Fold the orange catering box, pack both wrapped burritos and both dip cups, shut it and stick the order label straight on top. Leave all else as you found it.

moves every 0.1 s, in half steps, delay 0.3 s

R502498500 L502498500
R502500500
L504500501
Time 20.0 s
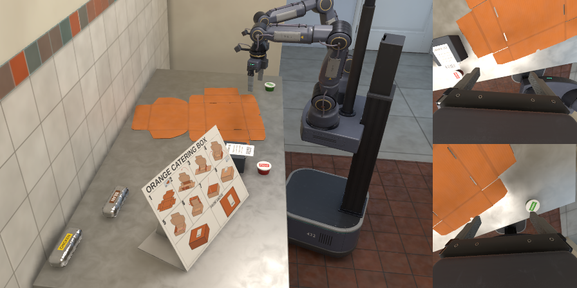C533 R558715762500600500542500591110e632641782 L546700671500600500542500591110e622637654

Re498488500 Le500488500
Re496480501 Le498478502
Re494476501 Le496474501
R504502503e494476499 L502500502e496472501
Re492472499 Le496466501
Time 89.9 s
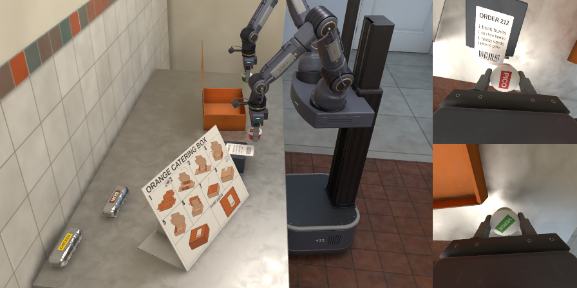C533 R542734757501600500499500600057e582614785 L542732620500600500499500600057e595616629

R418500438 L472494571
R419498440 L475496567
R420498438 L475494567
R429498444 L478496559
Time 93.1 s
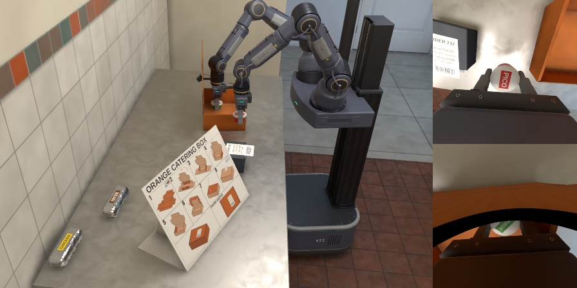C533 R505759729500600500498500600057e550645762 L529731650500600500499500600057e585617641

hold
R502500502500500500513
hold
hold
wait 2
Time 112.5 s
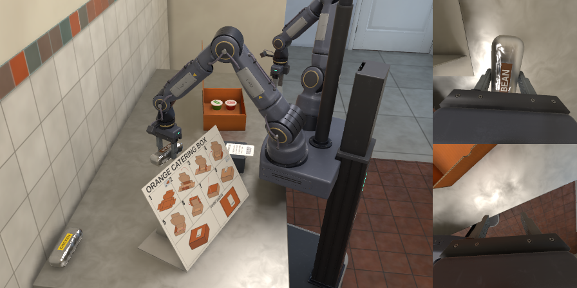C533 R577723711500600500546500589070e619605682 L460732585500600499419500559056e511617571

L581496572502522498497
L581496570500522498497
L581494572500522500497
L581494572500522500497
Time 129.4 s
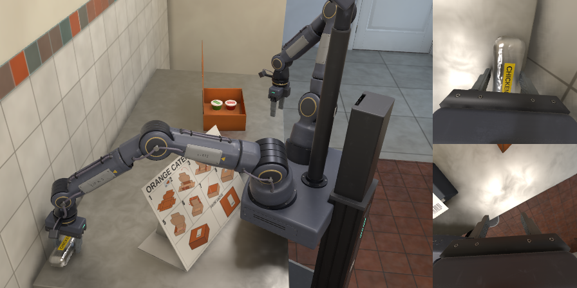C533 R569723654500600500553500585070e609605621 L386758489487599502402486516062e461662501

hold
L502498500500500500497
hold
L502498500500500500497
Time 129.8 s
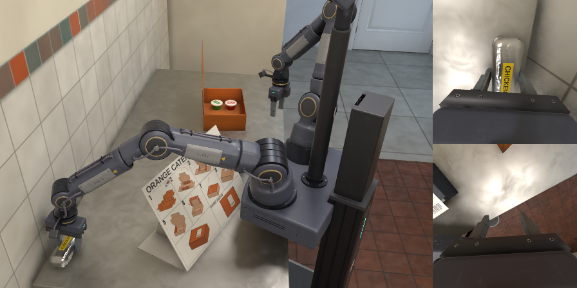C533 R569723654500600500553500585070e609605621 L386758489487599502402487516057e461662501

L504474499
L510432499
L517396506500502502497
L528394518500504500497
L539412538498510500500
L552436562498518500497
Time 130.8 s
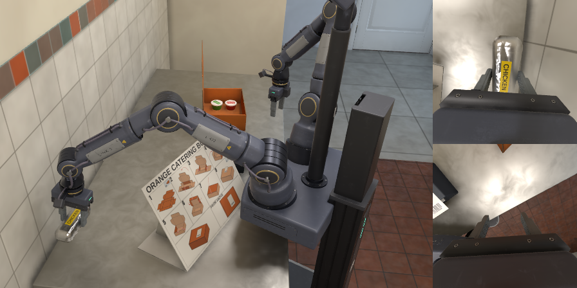C533 R569723654500600500553500585070e609605621 L395734497487599502404487524056e471639506

L566490590498524498497
L563490585498524498497
L564490590498526498497
L565490588498524498497
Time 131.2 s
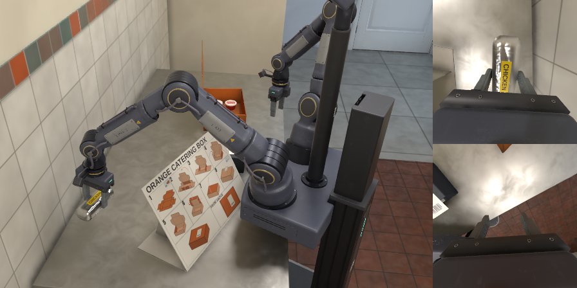C533 R569723654500600500553500585070e609605621 L408731516489599503409488541056e479628512

L565490588498524498497
L565490588498524498497
L565490588498524498497
L563490587498524500497
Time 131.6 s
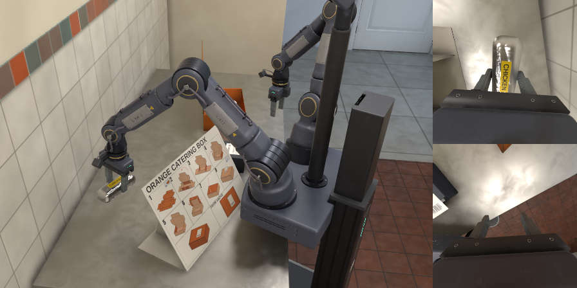C533 R569723654500600500553500585070e609605621 L421729535491599503418490557056e486621519

L563490587500524500497
L563490585500524498497
L565490588498524498497
L563490585498524498500
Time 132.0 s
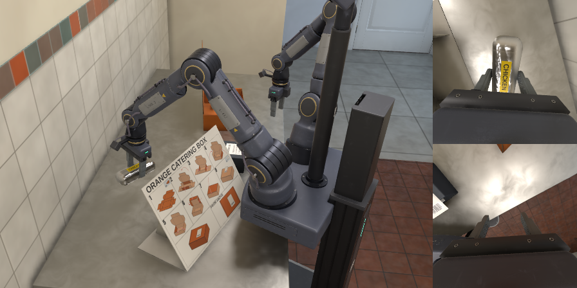C533 R569723654500600500553500585070e609605621 L435728554492600503430492571056e493618526

L565490588498526498497
L565490586498526498497
L565490588498524498500
L561490585498524500500
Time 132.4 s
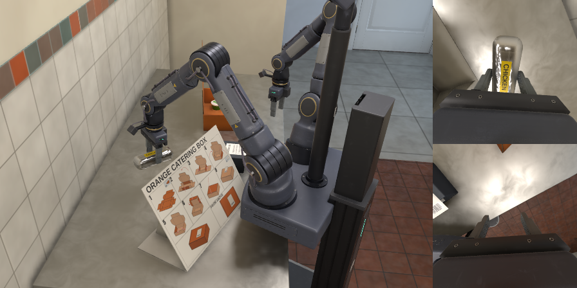C533 R569723654500600500553500585070e609605621 L448726573494600504444494582056e498616534

L563490583500524500500
L566490580500524498497
L570492576498526498500
L579492572498528498497
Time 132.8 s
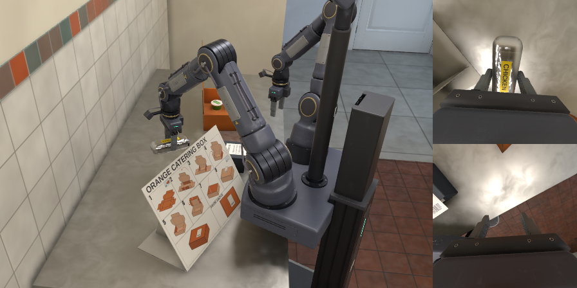C533 R569723654500600500553500585070e609605621 L462725593496600502460496592056e504617543

L588492553498528498500
L598492534498528498500
L606494511498528498500
L606494491498526498500e534480491
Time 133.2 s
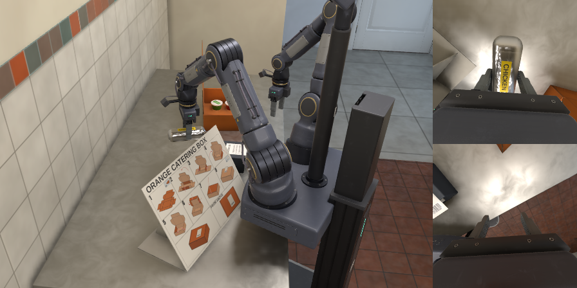C533 R569723654500600500553500585070e609605621 L477724610498600502479498598056e509620552

L602494476498524500500e533476482
L603496470498524498500
L582498475500520498500
L540498485
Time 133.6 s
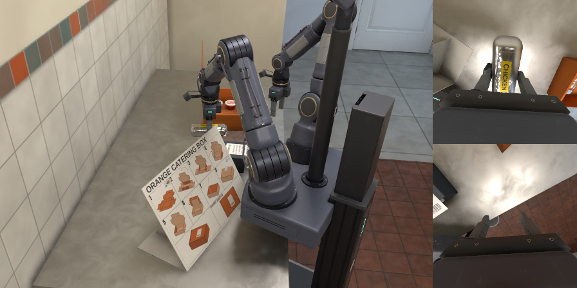C533 R570723654500600500553500585070e609605621 L500723614499600500499500600056e517617553

hold
hold
L498496498500500500497
L500496498500500500497 B500499501
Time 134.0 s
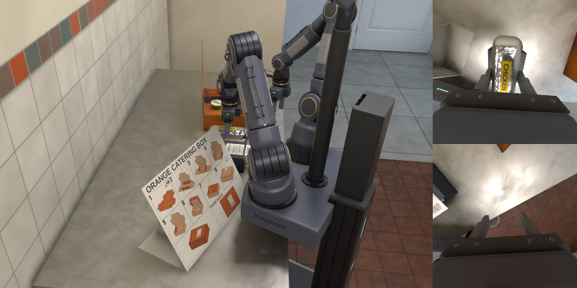C533 R570723654500600500553500585070e609605621 L516723609500600500513500599056e523613550

L500496498500500500497 B500494503
L500498498500500500497 B499488505
L502498500500500500497 B499481508
L504498501500500502497 B498475511
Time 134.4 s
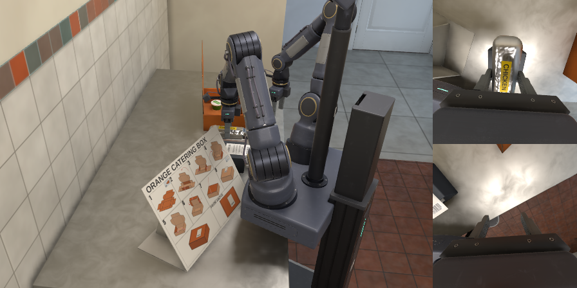C533 R569723654500600500553500585070e609605622 L516723609500600500513500599056e523613550

L502496500500500502497 B498470514
L500496498500500500497 B498463517
B498458519
B498453521
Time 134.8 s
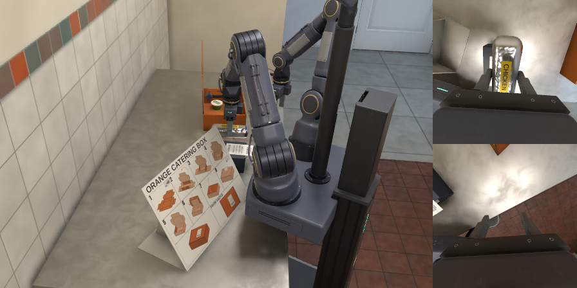C533 R571723660500600500551500586070e611605628 L518723614500600500510500599056e527613555

B498448523
B497445525
B497440527
B497437528
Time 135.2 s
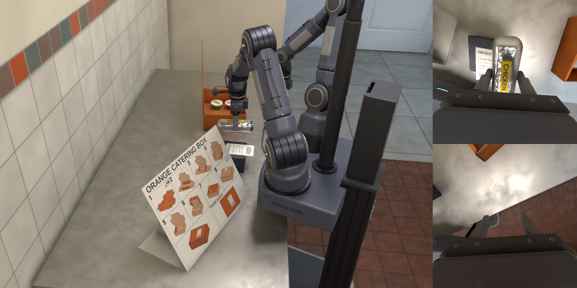C533 R575723674500600500546500589070e617605645 L525723625500600500505500600056e536613567

B498433530
B498430532
B497430532
B497429532
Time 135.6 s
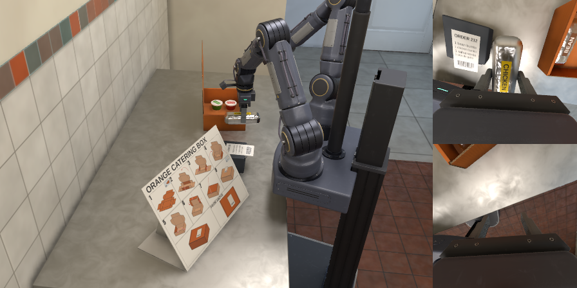C533 R579723694500600500539500592070e623605668 L533723641500600500497500600056e549613584

B497427533
B497426533
B497426534
B498429532
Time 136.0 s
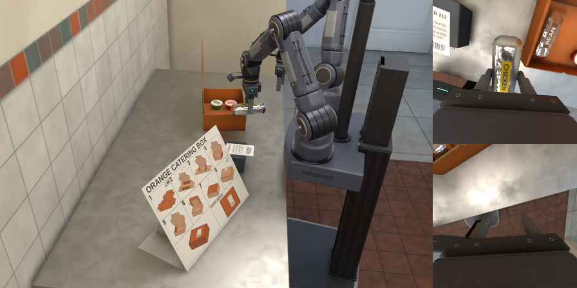C533 R581723719500600500530500595070e627605697 L540723662500600500487500599056e562613607

B497428533
B497430532
B497434529
B498436528
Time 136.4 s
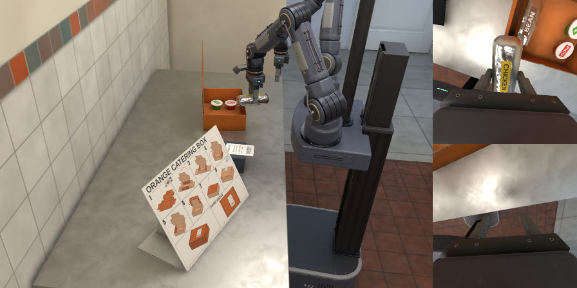C533 R581723744500600500520500598070e629605728 L546723683500600500477501597056e573613631

B498442526
B497445526
B497450523
B498453521
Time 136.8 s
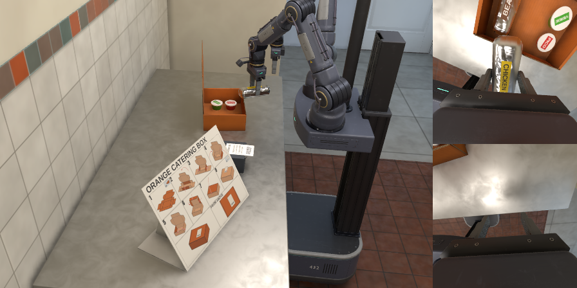C533 R579723768500600500511500599070e628605756 L549723704500600499468501595056e581613654

B498458519
B498464516
B498471513
B499477511
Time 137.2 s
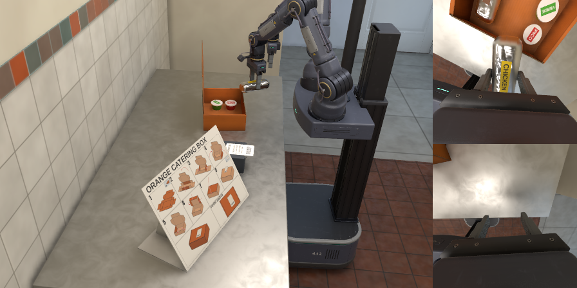C533 R575723785500600500504500600070e625605777 L551723720500600500462500592056e586613672

B499484508
B499489505
hold
hold
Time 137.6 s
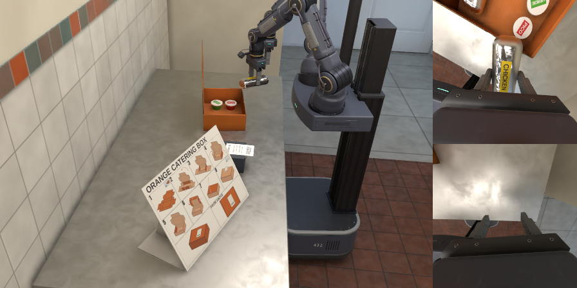C533 R573723796500600500500500600070e623605789 L551723729500600500458501591056e588613683

hold
hold
L502496500500500500497
L502496500500500500497
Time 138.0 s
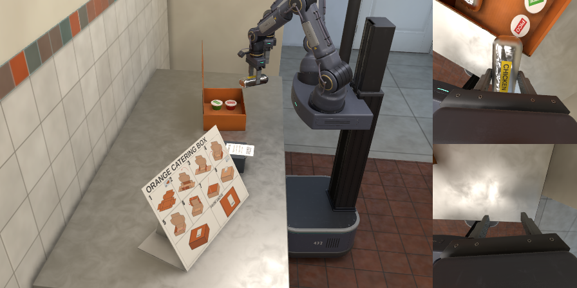C533 R572723798500600500499500600070e623605792 L551723731500600500457500590056e589613685

L502498498
hold
hold
L502496498500500500497
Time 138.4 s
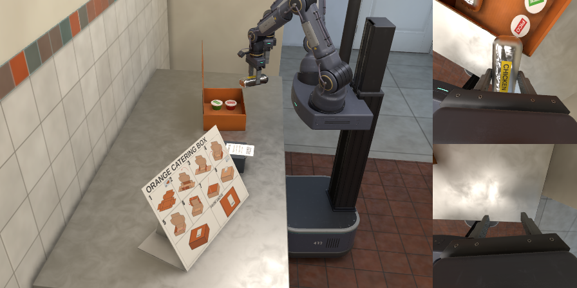C533 R572723798500600500499500600070e623605792 L551723731500600500457501590056e589613686

L502496498500500500497
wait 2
L467508477500512500500
L430518454500524500500
L413522444502528500497
L417522446502528500500
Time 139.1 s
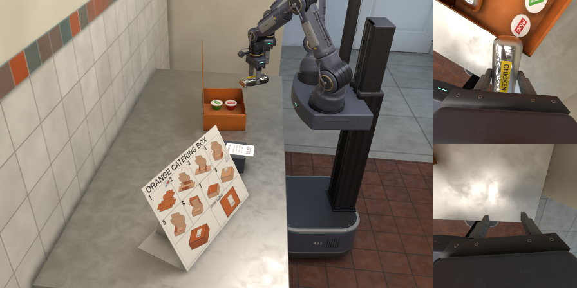C533 R572723798500600500499500600070e623605792 L551723731501600499457501590056e589613686

L420520449500528502500
L417522446500528502500
L417520446500528500500
L424520449500526500500
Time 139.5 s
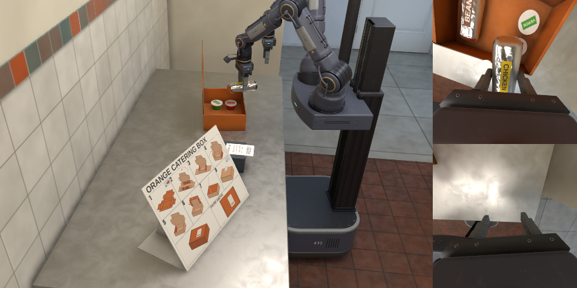C533 R572723798500600500499500600070e623605792 L534728721501600500475500597056e578619680

L454510467500516502500
L487500490
L502496500
hold
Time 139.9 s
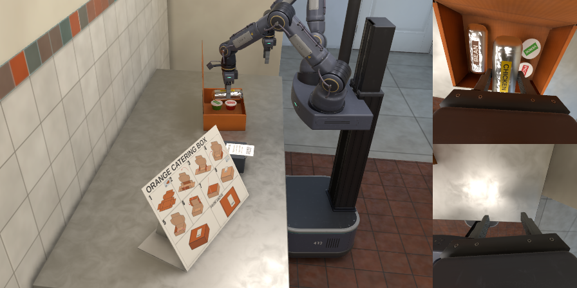C533 R572723798500600500499500600070e623605792 L516733710501600500496500600056e567627674

hold
hold
hold
hold
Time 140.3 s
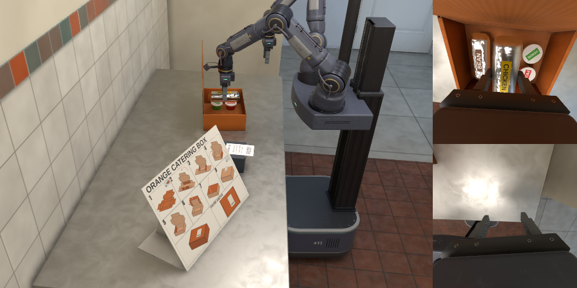C533 R572723798500600500499500600070e623605792 L514734709500600500498500600056e566628673

L503498496
hold
L502496498
hold
L502510498
L502536498502500500500
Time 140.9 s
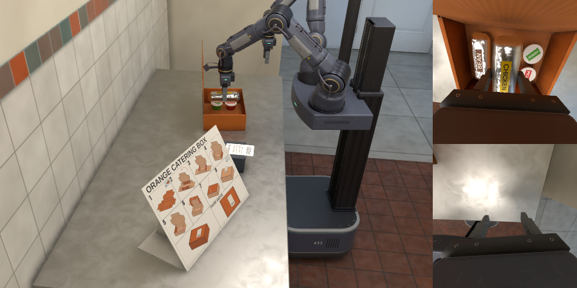C533 R572723798500600500499500600070e623605792 L514734708500600500498500600056e566628673

L502556498
L502566498
L502562498
L502552498
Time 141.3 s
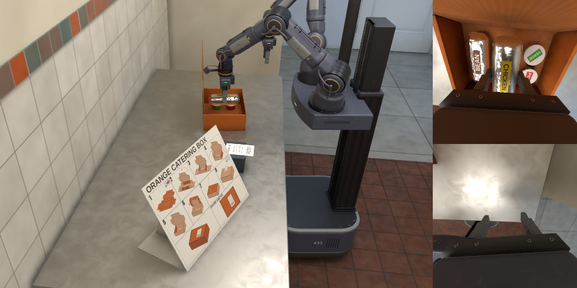C533 R572723798500600500499500600070e623605792 L514739709500600500498500600056e564630674

L502544498
L502534498
L500522498
L502510498
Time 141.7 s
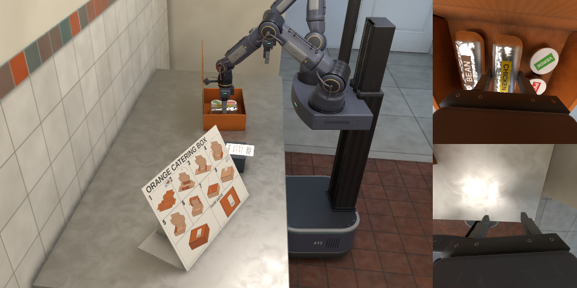C533 R572723798500600500499500600070e623605792 L514753708500600500498500600056e559637676

hold
hold
hold
R472468480500500500460 L502504498500500500513
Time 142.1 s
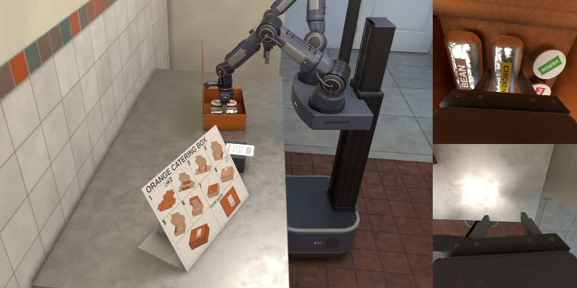C533 R572723798500600500499500600070e623605792 L514756708500600500498500600056e558640678

R443440462500500500460
R430428454500500500460
R431430456
R432430454500500500460
R434430454500500500460 L502490498
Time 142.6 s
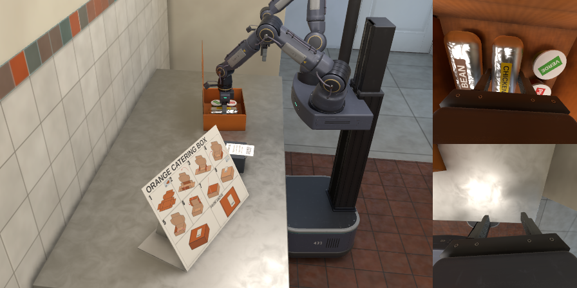C533 R566717794500600500499500600070e623605792 L514757708500600500498500600056e558640678

R432430454500500502470 L502450498
R430430454 L502410498
R433432456 L505392497
R433432456 L504394488
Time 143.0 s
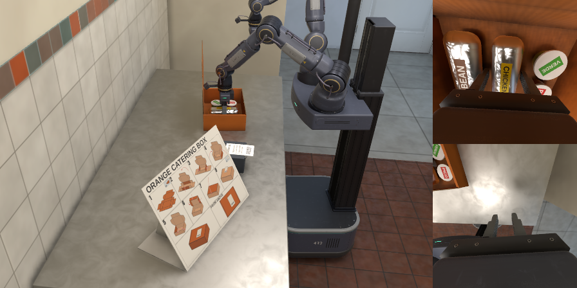C533 R551702785501600500499500600029e619605792 L514757708500600500498500600069e558640678

R432430454 L504406460
R430430454 L506424430
R428432450 L507444406
R429438446 L506460398
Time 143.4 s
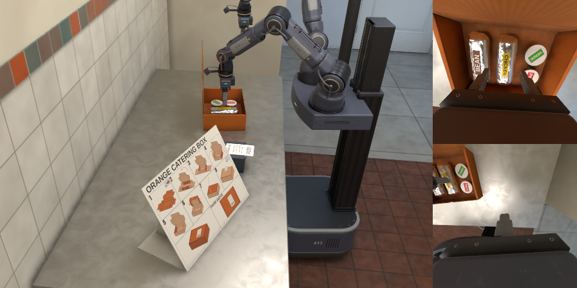C533 R535687776500600500499500600000e609606790 L514736708499600500498500600069e566628673

R430452440 L506468396
R431466432 L508466396
R432478424 L509466394
R433486418500498500500 L507466392
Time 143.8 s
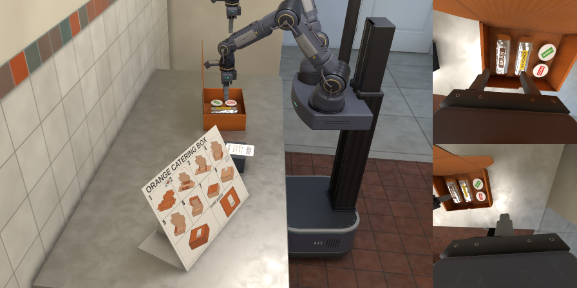C533 R519672765500600500499500600000e595609786 L515723689500600500498500600069e573620660

R433494416 L507466394
R435496418 L508466400
R449496434 L507472418
R464496455 L506480440
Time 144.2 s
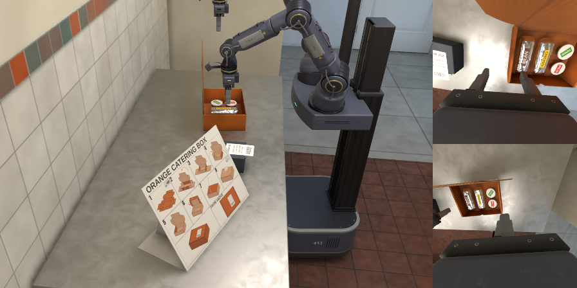C533 R504667749501600500498500600000e578616774 L516716667500600500498500600069e580615647

R467496463 L505482452
R469498463 L504482454
R483500475 L502488470
hold
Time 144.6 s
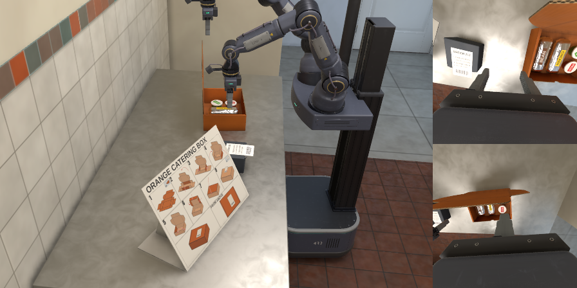C533 R493666734501600500498500600000e564628759 L517710649500600501498499600069e586614640

L504498501
hold
hold
hold
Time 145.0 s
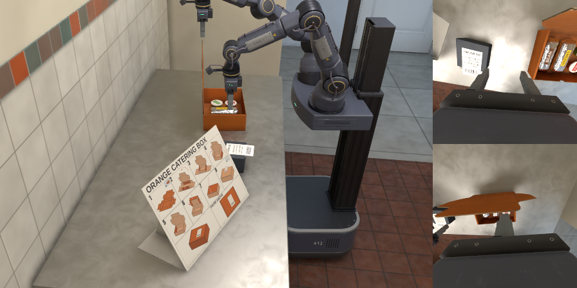C533 R488666728500600500498500600000e557638749 L518708642500600500498500600069e588613638

L501498504
hold
R506500501
hold
hold
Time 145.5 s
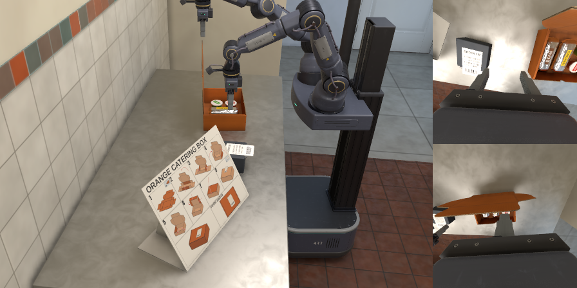C533 R488666729500600500498500600000e557638749 L518708642500600500498500600069e588613638

hold
R499518504
R495536505
R497536506
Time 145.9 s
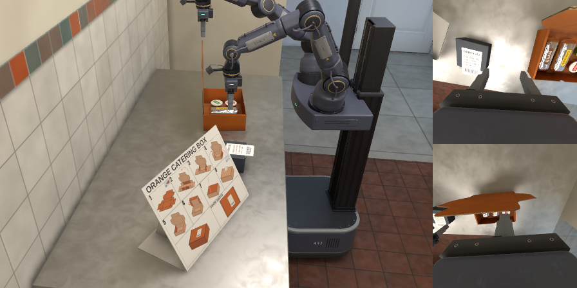C533 R488666729500600500498500600000e558637750 L518708642500600500498500600069e588613638

R504528503
R520514501
R534510501
R540512502
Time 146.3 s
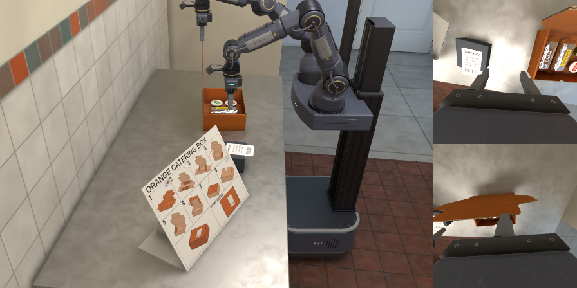C533 R487672729500600500498500600000e559635753 L518708642500600500498500600069e588613638

R540514502 L500500502
R538518501
R536522501
R530528502
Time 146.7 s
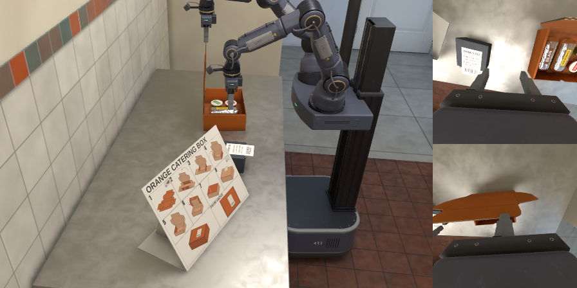C533 R493673729499600500498500600000e565627759 L518708642500600500498500600069e588613638

R522536501
R514544502
R508548501
R512544502
